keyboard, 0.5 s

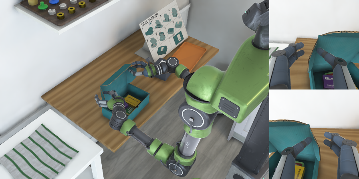R -16 1143 1302, -90 22 38, 40 5 92, 32, tips 0 -15 145, 12 35 146, -12 34 147. L -167 1143 1094, -64 22 74, 75 -5 66, 34, tips 0 16 145, 12 -36 147, -12 -34 147. Base. Camera 2221, 0 71 70, 100 0 0

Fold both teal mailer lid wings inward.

R> d1 r1 x8 thumb 0 6 0 L> d1 s1 x9 thumb 0 -7 0
